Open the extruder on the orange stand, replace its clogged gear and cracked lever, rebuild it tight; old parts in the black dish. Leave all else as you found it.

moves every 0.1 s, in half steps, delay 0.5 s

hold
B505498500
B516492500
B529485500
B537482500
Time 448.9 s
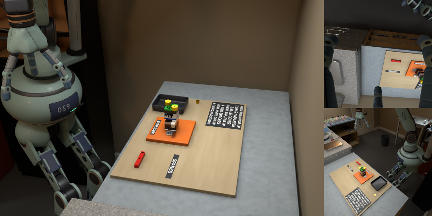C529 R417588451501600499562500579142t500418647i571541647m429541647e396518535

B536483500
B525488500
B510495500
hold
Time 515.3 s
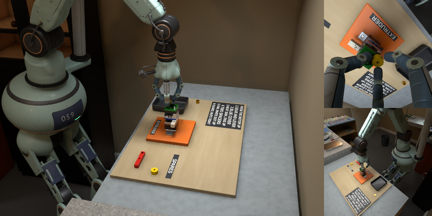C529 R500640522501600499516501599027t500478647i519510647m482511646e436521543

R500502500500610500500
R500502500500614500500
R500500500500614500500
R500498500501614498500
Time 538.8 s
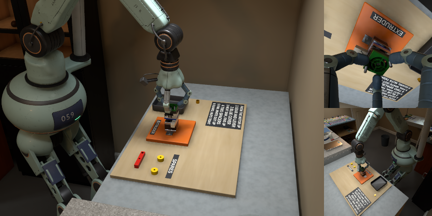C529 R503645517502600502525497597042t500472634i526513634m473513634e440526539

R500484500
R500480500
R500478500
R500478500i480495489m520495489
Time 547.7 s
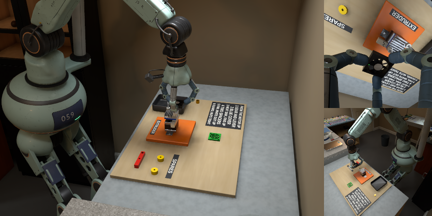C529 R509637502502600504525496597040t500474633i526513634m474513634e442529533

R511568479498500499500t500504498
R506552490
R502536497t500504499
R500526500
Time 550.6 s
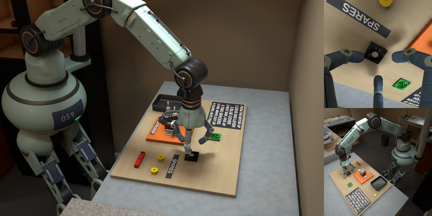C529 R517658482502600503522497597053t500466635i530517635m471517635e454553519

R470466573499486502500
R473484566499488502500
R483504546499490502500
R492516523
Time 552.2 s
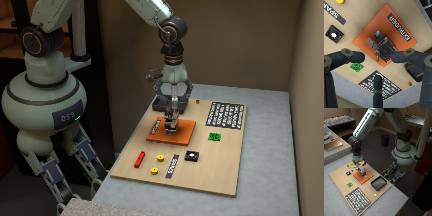C529 R505640512501600499499501600047t500469634i527516634m473516634e440525539

R500516500t500500499i497498499m503499499
R500514500t500503498i492495496m508496496
R500512500t500499501i499500501m500500501
R500512500t500505498i495497497m505497497
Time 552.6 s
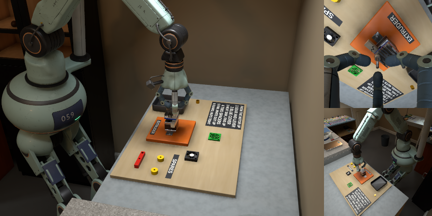C529 R506645512500600500500500600027t500478633i519511633m481511633e442528538

R500510500t500499502i504503503m496502503
R500506500
hold
Ri502501501
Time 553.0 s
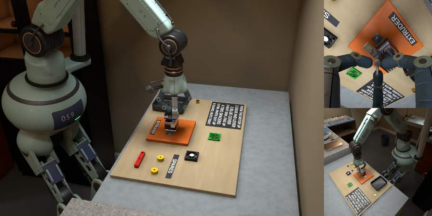C529 R506649512501600500500500600016t500482631i513507630m487508629e444529537

hold
Rt500506500i496497500m504498500
hold
Rm504498500
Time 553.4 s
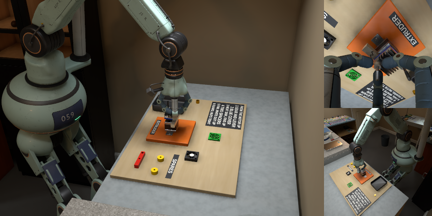C529 R506651512501600500500500600020t500482632i515509632m484509632e445530536

Rt500504500i496498500m504498500
Rt500499500i496498500m504498500
Ri496498500m504497500
Rt500503498i498499498m502498498
Rt500509495i493496493m508496493
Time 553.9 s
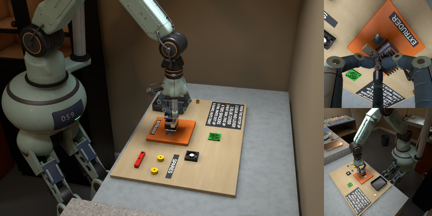C529 R506651512501600500500500600013t500486633i513507632m487508632e445530536

Rt500512492i487493489m513493489
Rt500512492i486492488m514492488
Rt500511493i486492489
R500492500
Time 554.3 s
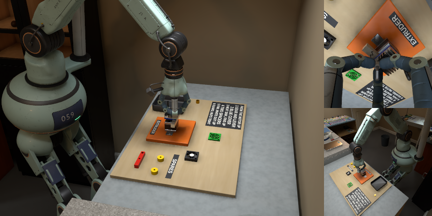C529 R506651512501600500500500600009t500486633i510506633m489506633e445530536

R500482500
R500470500
R500462500
R500462500
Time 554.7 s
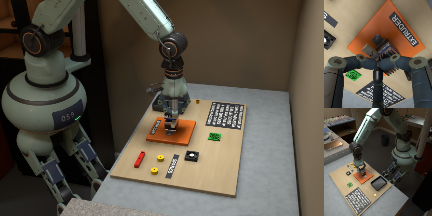C529 R506651512501600500500500600006t500489632i509506631m490506631e445530536

R502466501
R500480500
R500492500
hold
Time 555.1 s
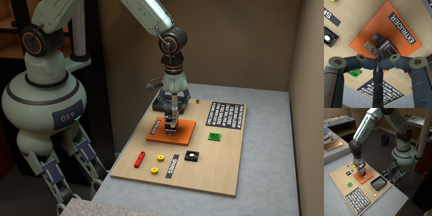C529 R506646512501600500500500600006t500489632i509506631m490506631e443529537

hold
R492488497500504500500
R482478491500508500500
R461486483500514500500
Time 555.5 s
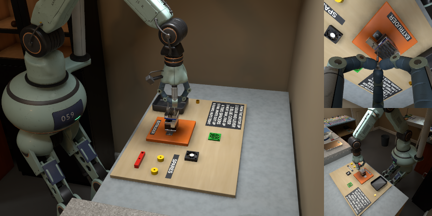C529 R506640512501600500500500600006t500489632i509506631m490506631e440526538

R439498476500520500500
R423518468499524502500
R415534465499528502500
R420550469500530500500
R427562470500530500500
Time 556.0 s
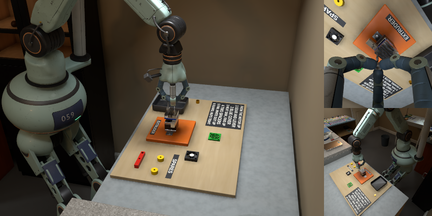C529 R504638512501600500503500600006t500489632i509506631m490506631e438524539

R436572474500526500500
R446578477499524502500
R462576485499520502500
R477572492500514500500
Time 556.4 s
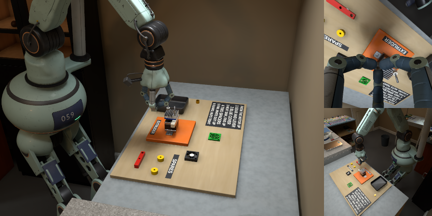C529 R488641505501600499521500598006t500489632i509506631m490506631e431520537

R489556495500508500500t500510493i487491489
R497538498500504500500
R500526500
R502520501
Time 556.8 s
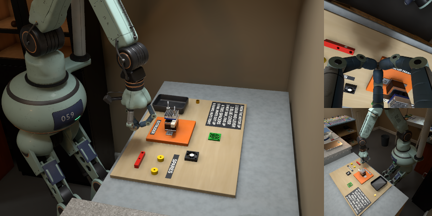C529 R473656499501600500541500591006t500489632i509506631m490506631e432524530

R500512500
hold
hold
R500498500t500508495i490493492m511493492
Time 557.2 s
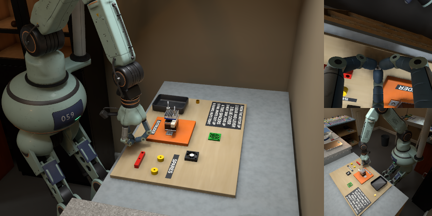C529 R470669498501600500548500588006t500489632i510506631m490506631e437530524

Rt500503499i496497498m504498498
Rt500499500i501500500m499500500
Rt500497500i503502500m497502500
Rt500495499i504503499m496502499
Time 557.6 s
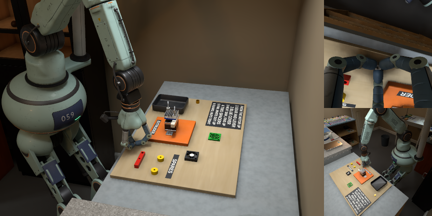C529 R470672498501600500548500588006t500489632i510506631m490506631e438532523

R500498500t500493500i506503500m494503500
R500486500t500495500i504502501m496502501
R502470501
R503452502500498500500
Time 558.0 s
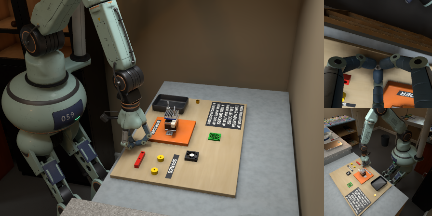C529 R470672498501600500548500588009t500488633i511506632m489507632e438532523

R508436505500492500500
R516426515500486500500
R528420523499482502500
R540420530499478502500
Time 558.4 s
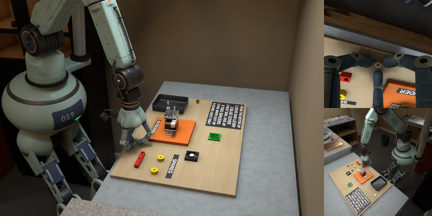C529 R470670498501600500548500588021t500481632i516509632m484509632e438531524

R546428539500476500500
R553440543500474500500
R562446548502474501500
R566458553502474501500
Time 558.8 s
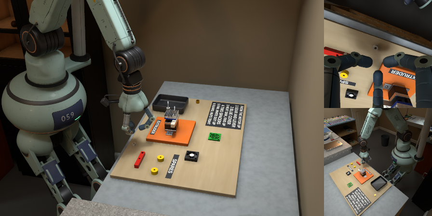C529 R473655500501600499541500591022t500481632i516509632m484510632e432523530

R564472552500474500500
R557492545501478498500
R546510536501482498500
R530522524500488500500
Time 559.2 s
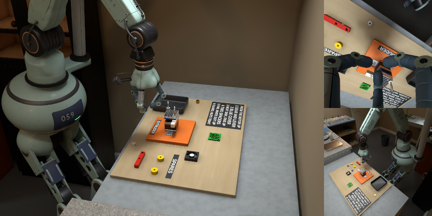C529 R484639509501600499523501597022t500481632i516509632m484510632e428517538

R512524510500492500500
R503516502
R500506500
hold
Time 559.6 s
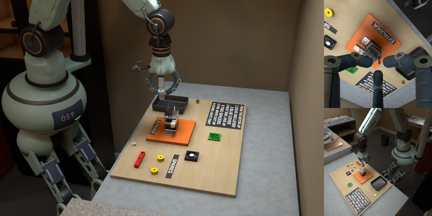C529 R497635520501600499505501600022t500481632i516509632m484510632e431518543

R500500500
R500502500
R501510498
R501522498503500499500
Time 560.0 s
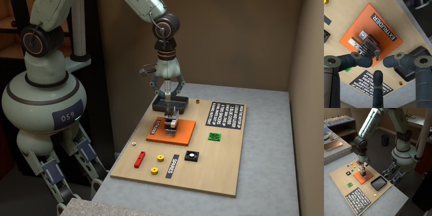C529 R500639522500600499500501600022t500481632i516509632m484510632e436521543

R501534498
R500538500
R500532500
R500524500
R500520500
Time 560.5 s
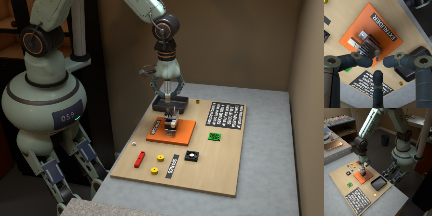C529 R500640522501600499500501600022t500481632i516509632m484510632e436521543

R499518502
hold
R500502500
hold
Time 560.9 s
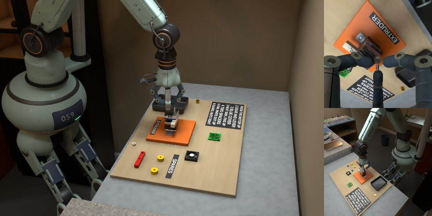C529 R500647522501600500500500600022t500481632i516509632m484510632e440525541

hold
Rt500505500i496498500m504498500
hold
Rt500505500i496498500m504497500
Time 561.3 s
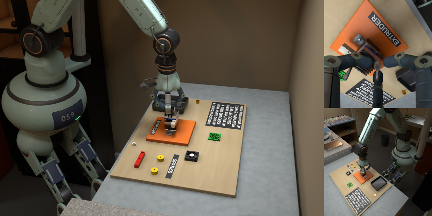C529 R500651522501600500500500600022t500481632i516509632m484510632e442526541

Rt500504501i496498500m504497500
Rt500504501i496498500m500499500
Rt500499500i496497500
Rt500502498i497498498m504497497
Rt500506495i492495493m510494493
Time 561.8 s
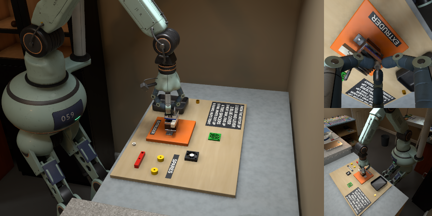C529 R500651522501600500500500600014t500485632i513508632m487508633e442526541

Rt500509494i490494491m513492491
Rm510494493
R500496500m509494494
R500488500
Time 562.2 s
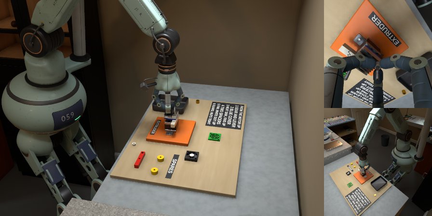C529 R500651522501600500500500600010t500487633i510506633m487508633e442526541

R500476500m509494493
R500466500i490494492
R500460500t500508495
R500462500m510493493
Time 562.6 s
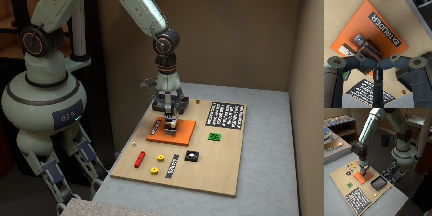C529 R500651522501600500500500600007t500488632i509505632m490506631e442526541

R500472500i489493491m510493492
Rt500509494
Rm511493492
Ri488493490
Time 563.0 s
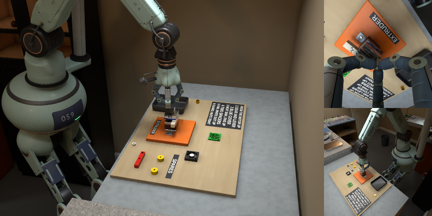C529 R500645522501600500500500600007t500488632i509505632m490506632e439524541

R500500500m511493491
R503494502500498500500t500510493i488492489
R508482505500494500500m512492490
R525482513500488500500i487492489
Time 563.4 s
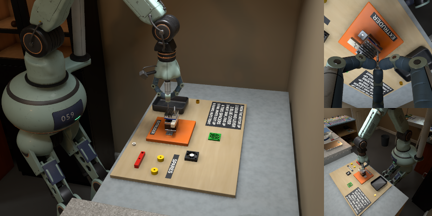C529 R500640522501600500500500600006t500488632i509505632m490506632e436521543

R546492524500482500500t500511493
R566510534498478499500
R576528541498474499500
R577546544500470500500
R573558542500470500500
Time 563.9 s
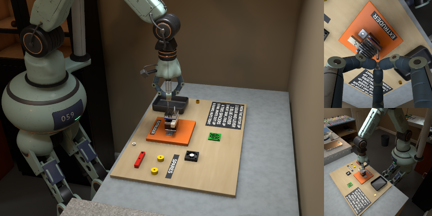C529 R501638522501600500498500600006t500488632i509505631m490506632e436521543

R563570535501472498500
R553580529501474498500
R538580522499478497500
R525574513499482497500
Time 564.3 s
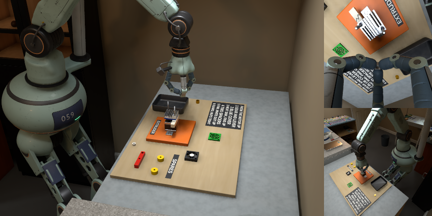C529 R514640529501600499481501598006t500488632i509505631m490506632e444527545

R512560507498488499500
R505546503500494500500
R502530501
R500524500
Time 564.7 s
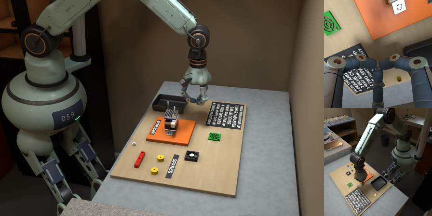C529 R528655537500600500461500592006t500488632i509505631m490506632e458541547

R498516499
hold
hold
R500500500
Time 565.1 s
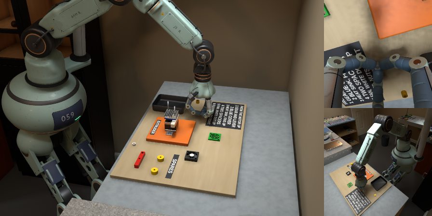C529 R532668539500600499452501588006t500488632i509505631m490506632e465550548

hold
Rt500506496i493495495m506495496
R500498500t500499500i499500500m501500500
Rt500498500i502501500m498501500
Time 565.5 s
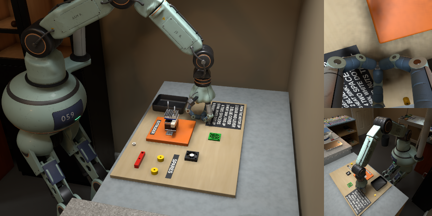C529 R532672539501600500452501588006t500488632i509505631m490506632e466552547

Rt500496500i504502500m496502500
Rt500490501i510505500m491505500
Rt500480502i520511504m481511504
R500492500t500482504i517510504
R500478500t500487503m488507503
R498460499500502500500t500496501
